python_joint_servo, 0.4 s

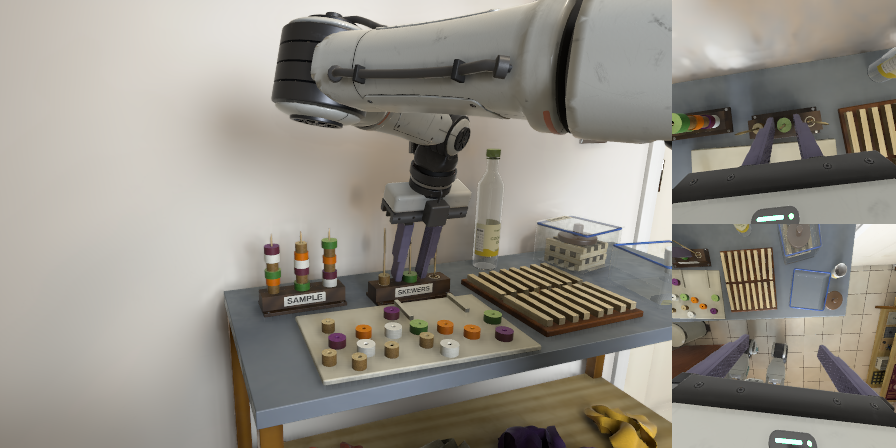R joints 125 32 -99 96 -60 97 -116, 422 -127 299, 0 0 -100, 0 -100 0, 128. L joints 92 40 -105 86 75 -66 62, 604 248 46, 33 6 -94, 18 -98 0, 35. Torso joints 288. Base. Camera -153 477 343, 96 -13 -26, -14 -99 -1
right.servo_j([2.181, 0.550, -1.723, 1.676, -1.039, 1.690, -2.024])
right.gripper.move(0.128)
left.servo_j([1.604, 0.698, -1.832, 1.499, 1.305, -1.155, 1.074])
left.gripper.move(0.035)
torso.move(0.288)
base.move(0.000, 0.000, 0.000)

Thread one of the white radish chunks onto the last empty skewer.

right.servo_j([2.186, 0.548, -1.720, 1.670, -1.034, 1.697, -2.025])
left.servo_j([1.637, 0.781, -1.854, 1.709, 1.254, -1.195, 1.215])
torso.move(0.285)
